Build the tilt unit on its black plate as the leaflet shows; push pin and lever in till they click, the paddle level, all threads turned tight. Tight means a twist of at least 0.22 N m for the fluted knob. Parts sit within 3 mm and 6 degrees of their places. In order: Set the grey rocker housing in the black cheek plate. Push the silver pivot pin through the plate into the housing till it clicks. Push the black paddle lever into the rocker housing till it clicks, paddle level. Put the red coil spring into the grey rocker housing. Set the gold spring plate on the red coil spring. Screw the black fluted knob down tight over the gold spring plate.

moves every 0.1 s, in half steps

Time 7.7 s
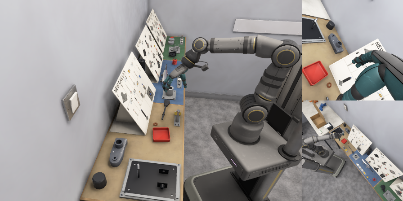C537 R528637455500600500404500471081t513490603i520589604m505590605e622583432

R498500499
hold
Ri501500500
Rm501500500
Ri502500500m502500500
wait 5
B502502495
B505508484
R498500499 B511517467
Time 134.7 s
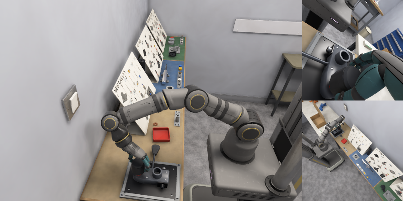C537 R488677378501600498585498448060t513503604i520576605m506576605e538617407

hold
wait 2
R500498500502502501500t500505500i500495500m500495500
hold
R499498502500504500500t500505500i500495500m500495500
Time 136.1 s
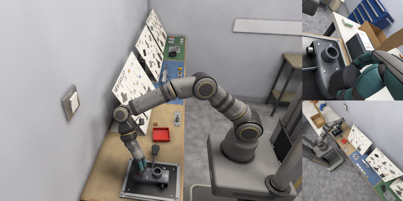C537 R488677378500600499547499412047t513508605i520567605m506568605e546606412

R498498499499636502500t501521497i499488499m499488498
R498498501499638502500m500489498
R496498501499638502500
R495500503500638500500
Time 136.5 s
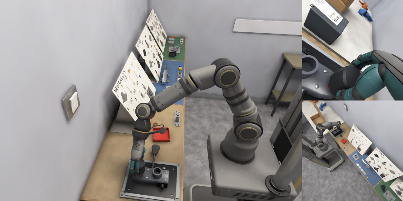C537 R487677377499600499465499406047t513508605i521566606m505568605e562592411

R497500503500632500500
R496500505500610500500
R498500506499586502500
R498500506500570500500
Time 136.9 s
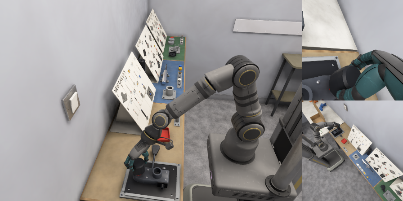C537 R487677378499600500410499457047t513508605i521567606m506568605e573586404

R498500506500564500500
R499500504500562500500
R499500504502562501500e515504440
R498500506502562501500
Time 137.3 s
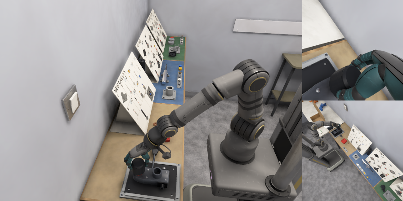C537 R487677378499600499401499490047t513508605i521567606m506568605e577586395

R498500506502564499500
R498500506502574499500
R498500508502598499500
R498498508504620499500t499521497i498489498
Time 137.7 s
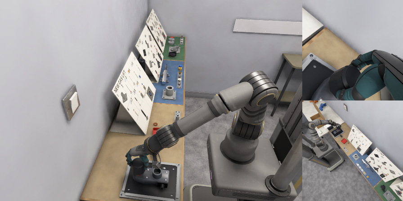C537 R487677378500600500406500535047t513508605i521567606m506568605e579589383

R498498508504634501500
R500498508504638501500
R502498507502638501500
R502500507501638498500
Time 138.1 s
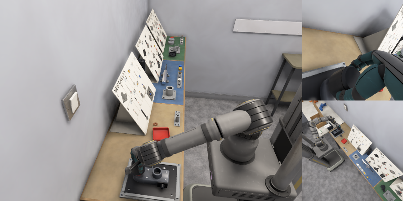C537 R487677379499600501472499596047t512507605i520565605m505567605e572602366

R503500505501638498500
R505500506501630498500
R505500504499612498500
R505500504499586498500
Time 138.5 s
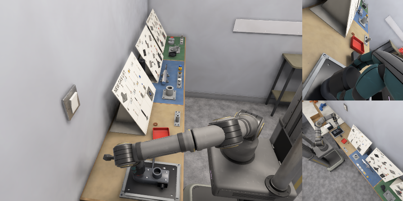C537 R487677379500600501546499589047t511507604i520565605m505567605e556617364

R503500503499550498500
hold
hold
hold
R501498502499498498500t501514499i499495499m500495499
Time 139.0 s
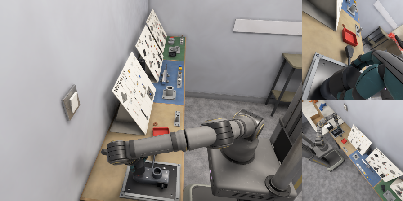C537 R487677379500600501559499581047t511507604i520565605m505567605e551620367

Rt500502500i500499500m500499500
R501500502499496498500t500499500i500501500m500501500
R501500502500492500500t500499500i500501500m500501500
R501500502500468500500t500499500i500502500m500502500
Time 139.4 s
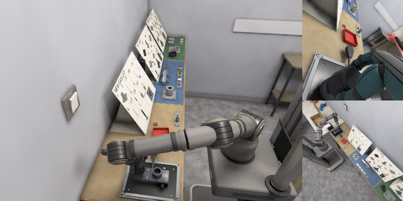C537 R487677379501600501558499581050t511504604i520566605m505568605e551620367

R499498502500440500500t500498500i500503500m500503500
R499498502500406500500t500495500i500509500m500507500
R498498501500382500500t500496500
R498498499500366500500t501499500
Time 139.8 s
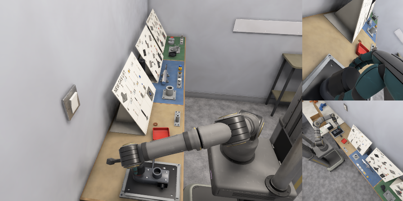C537 R487677379501600501512499599061t511500604i520574605m505574605e562611363

R498498499500362500500t501502500m500502500e595414523
R498498499502360501500t501503500
R500500500502362501500
R501500498500362500500
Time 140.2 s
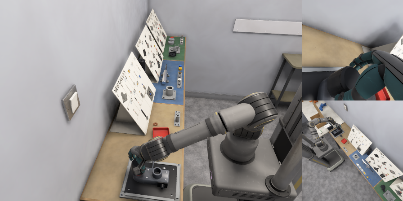C537 R487677379500600502433498574061t512502604i520576605m505575605e577596370

R501502498498366499500t500501500
R499500498498388499500
R498498499499412502500
R498496499499430502500
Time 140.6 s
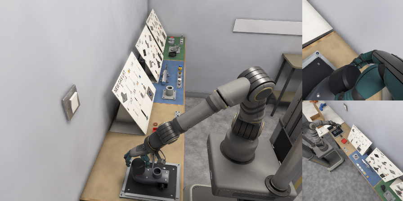C537 R487677378500600501401499511061t513502604i520576605m505575605e578587389

R500496500498436501500
R499496502498438499500e484494562
R499496502500436500500
R498498499500436500500
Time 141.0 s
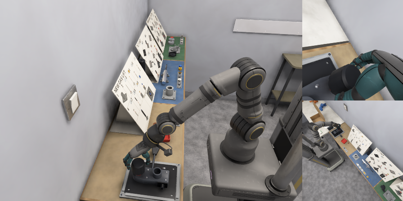C537 R487677378499600501404499472061t513502604i520576605m505575605e575586400

R498498499500434500500
R498498499498424499500
R501498498498400499500
R500498500498378501500
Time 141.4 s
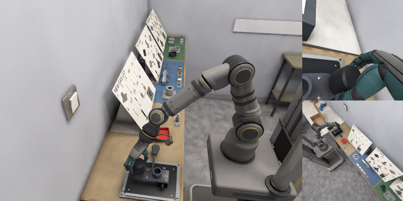C537 R487677378499600501427500432061t513502604i520576605m505575605e570588408

R502498501498364501500
R503500503498360499500e411562528
R503502505500360500500
R503502505500362500500
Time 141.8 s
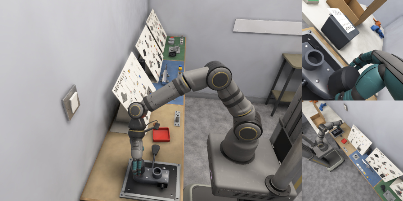C537 R487676377499600498503499400061t513502604i520576605m505575605e555598414

R503502505501364498500
R503500505501372498500
R503500505501390498500
R503498505500420500500
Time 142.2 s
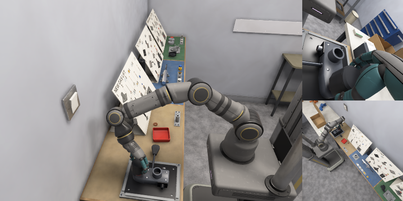C537 R488677378500600498573498432061t513502604i520576605m505575605e541613410

R501498502502456501500
hold
hold
R502500501500500500500
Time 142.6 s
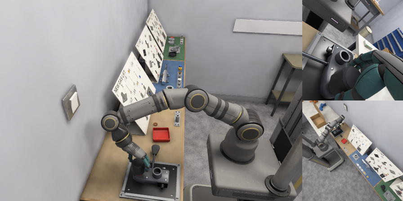C537 R488676378501600499585499447061t513502604i520576605m505575605e538617408

hold
hold
Rt500506500i500495500m500495500
R499498502500502500500
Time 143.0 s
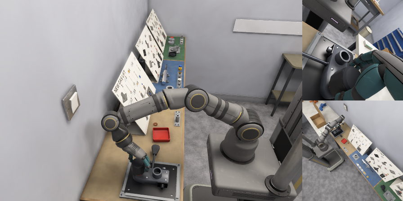C537 R488677378501600499585499447059t513503604i520575605m505575605e539616408

R500498500500504500500i500495500m500495500
Rt500500501i500495500m500495500
R500498500500504500500t500499500i500495500m500495500
R500498500500508500500i500495500m500495500
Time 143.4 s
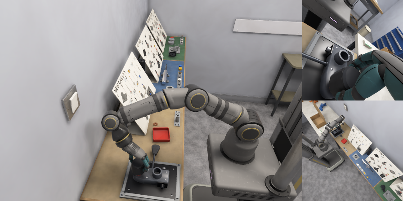C537 R488677378501600499584499446051t513505605i520568605m505569605e539616408

R499500502500532500500t500499500i500495500m500501500
R499500502500560500500t500504500i500498500m500498499
R498500501500594500500t501513500i499496500m500494499
R498498499500618500500t501520499i499491499m500490498
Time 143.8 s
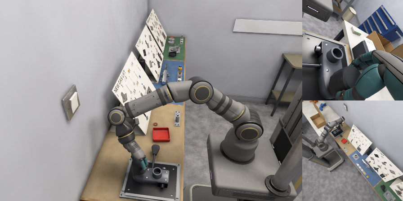C537 R488677378500600499556499417048t513507605i520567606m506568605e543610412

R496498499498634499500t501520498i499490499m499489498e582410518
R496498499498638499500t501520497i499488498m499488497
R496498501500638500500
R495498503500638500500t500521497
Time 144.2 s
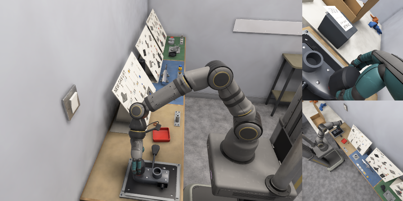C537 R487677377500600499485499401047t513507605i521566605m505567605e558595413

R496498505502638501500
R496500505501634502500
R498500506501610502500
R498500506499586502500
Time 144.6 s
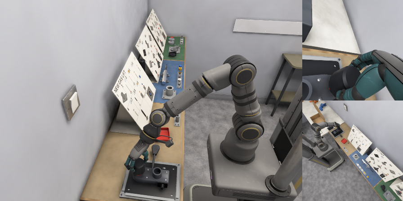C537 R487677378499600500415499448047t513508605i521566605m505568605e572587406

R498500506500568500500
R498500506500562500500
R498500506502562501500
R498500506502562499500e517504440
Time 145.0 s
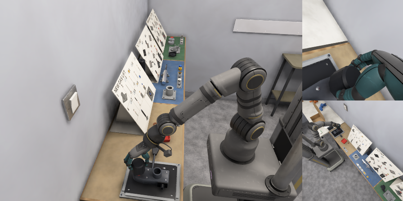C537 R487677378499600499401499485047t514508605i521566605m505568605e576586398

R498500506502562499500
R498500506502562499500
R498500506504574499500t499520497i498488498
R498498508504596499500
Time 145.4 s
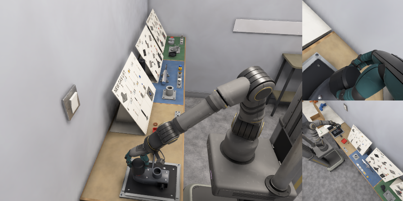C537 R487677378500600499404500527047t513508605i521566605m505568605e578588387

R500498508506620500500
R500498508506634500500
R502498509504638499500
R502498507502638499500
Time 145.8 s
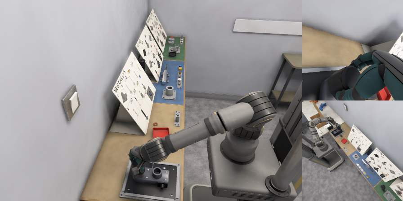C537 R486677379499600500453499588047t513506604i520565605m505566605e575598369

R504498507502636499500
R505498506502636499500t498522497i499491498m500491498
R505498504501630496500
R504498501501612496500
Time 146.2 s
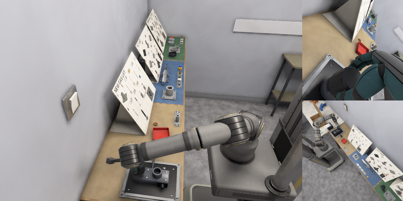C537 R487677379500600501533499594047t511506604i521564605m505566605e559613364

R504498501501584496500
R504498501501548498500t502522498i498491499
hold
hold
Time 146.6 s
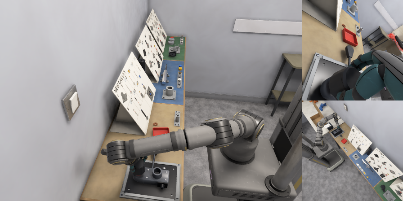C537 R487677379501600501559499581047t511506604i520565605m505566605e550620367

hold
Rt501513499i499494499m500494499
Rt500502500i500499500m500499500
R501498502501496498500t500499500i500501500m500501500
R501498502500490500500t499499500i500502500m500502500
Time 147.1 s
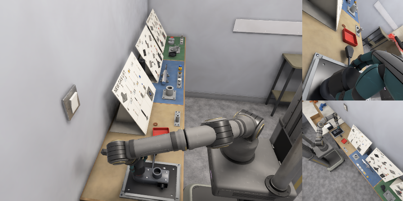C537 R487677379502600501558498581050t512504604i520566605m505568605e550620367

R499498502500468500500t499499500i500502500m500502500
R499498502500440500500t499498500i500503500m500503500
R499498502500406500500t500495500i500508500m500507500
R499498502500382500500i500508500
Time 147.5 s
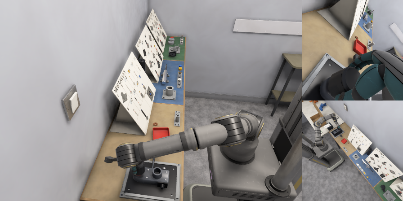C537 R487677379501600501521499598059t511501604i520572605m505572605e557615364

R498498501500368500500t501499500
R498498499500362500500t501503500
R498498499500360500500
R499500498500360500500
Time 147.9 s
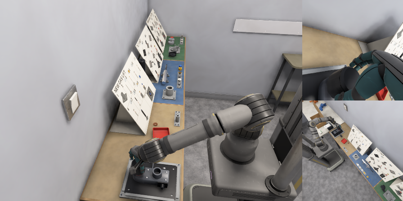C537 R487677379500600502441499581061t512502604i520575605m505575605e573599368

R501500498500362500500
R501502496499368502500
R501500498498388501500t500501500
R498498499498412501500
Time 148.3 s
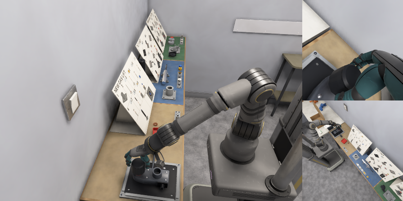C537 R487677378500600501403499523060t513502604i520575605m505575605e578588386

R498496501498430501500
R498496501499436502500
R499496502500438500500e485496560
R499496502500438500500
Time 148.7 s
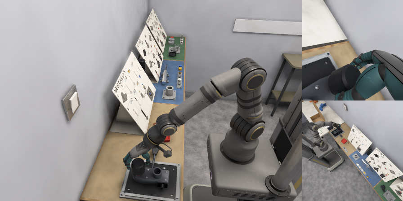C537 R487677378499600501403499477060t513503604i520575605m505575605e576586398

R498498499500436500500
R498498499500436500500
R498498499498426499500
R501498498498402499500
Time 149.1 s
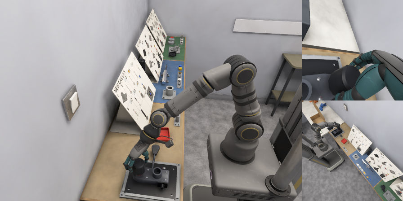C537 R487677378499600501416500445060t513503604i520575605m505575605e572587407

R500498500498380501500
R502498501498366501500
R503500503498362499500
R503500505500362500500
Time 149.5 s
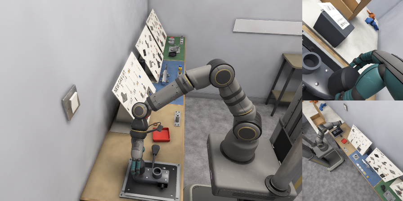C537 R487676377499600499479499402060t513503604i520575605m505575605e559594415

R503502505500362500500
R503502505500362500500
R503502505501370498500
R503500505501388498500
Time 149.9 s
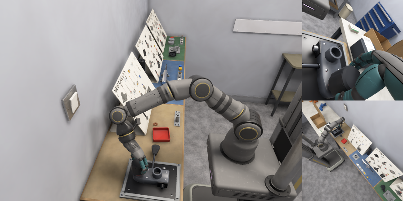C537 R488677378500600498566498425060t513503604i520575605m505575605e543610415

R501498502502416499500
R501498502502452501500
hold
R501500502500496500500
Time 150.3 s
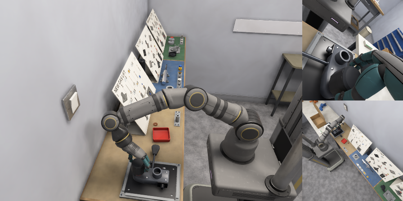C537 R488677378500600498585499447060t513503604i520575605m505575605e538617410

hold
hold
R500498500500502500500t500505500i500495500m500496500
Rt500506500m500495500
R500498500500504500500i500494500m500495500
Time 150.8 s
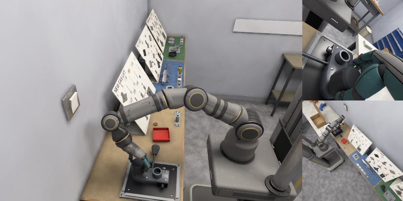C537 R488677378501600498585499447054t513506604i520572605m505572605e538617409

R500498500500504500500t500501500i500495500m500495500
R502498501500504500500t500499500i500495500m500495500
R502498501500508500500i500495500m500498500
R499500502500532500500t500502500i500499500
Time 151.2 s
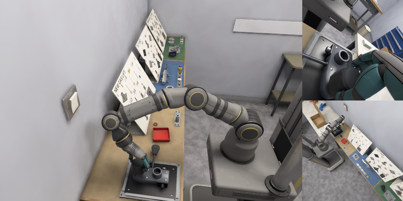C537 R488677378501600499584499445050t513505604i520568605m505569605e538617410

R499500502500560500500t501511500i499497500m500497499
R498498499500594500500t501519498i499494499m500493498
R498498499500616500500t502523497i499490499m500490498e568418532
R498498499500632500500t502521497
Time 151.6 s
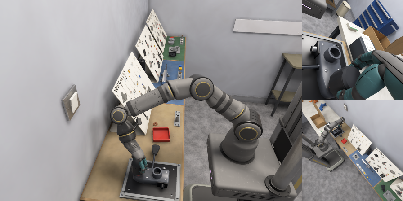C537 R488677378500600499547499412047t513508604i520567605m505568605e546607416

R498498499500636500500t501522497i499488499m500488498
R496498499499636502500
R496498501499636502500
R497500503500636500500
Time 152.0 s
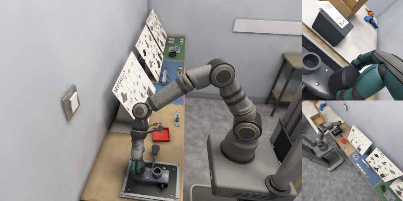C537 R487677377499600499466499406047t513507605i521566606m506567605e562593415

R496500505500632500500
R496500505500610500500
R498500506499586502500
R498500506502568501500
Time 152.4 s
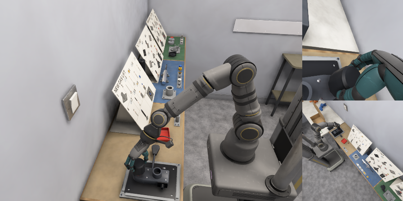C537 R487677378499600500413499451047t513508605i521567606m506568605e573587406

R499500504502560501500
R499500504502560501500
R499500504500560500500e514502444
R498500506500562500500
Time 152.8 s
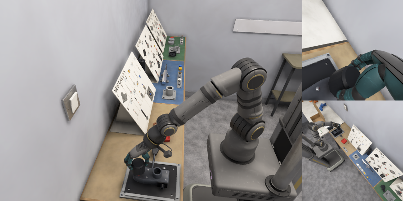C537 R487677378499600500401499487047t512508605i521567606m506568605e577586397

R498500506502562499500t503522497i498489498
R498500506502568499500
R498500508502590499500
R498500508504616499500e486538411
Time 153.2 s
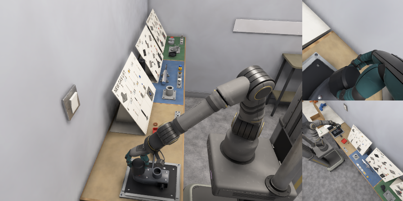C537 R487677378499600499404500529047t513508605i521567605m506568605e578588386

R498498508504632499500e471554404
R500498508502638501500
R502498509502638501500t506523496m498489497
R502500507502636501500t510524497m498490498
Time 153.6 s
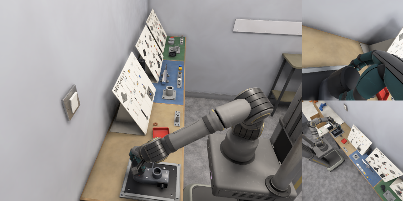C537 R487676379499600501455499589046t506507604i522565605m506566605e572598370

R501502504501620498500t514524497m499492498
R501502502501594498500t517524497
R498504501499558498500
Rt521523497i497491498
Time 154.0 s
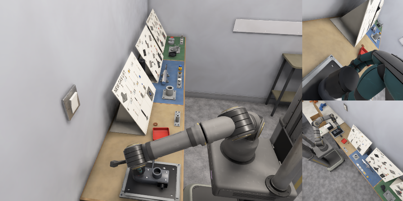C537 R488676379501600502514498599043t502509603i522564605m506565605e561609366

hold
hold
Rt513516499i497493499m499494499
Rt505504501i499498500m500498500
Rt500499500i500501500m500501500
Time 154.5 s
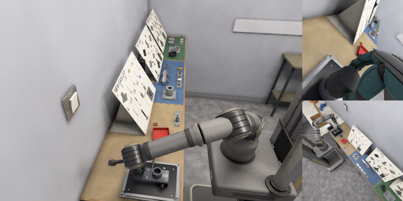C537 R487676379501600502517498599044t500509603i522565605m506566605e560610366

R497502503t501498500m500501500
Rt502498500i500502500m500502500
Rt502498500i500503500m500502500
Rt505495501i500507500m500507500
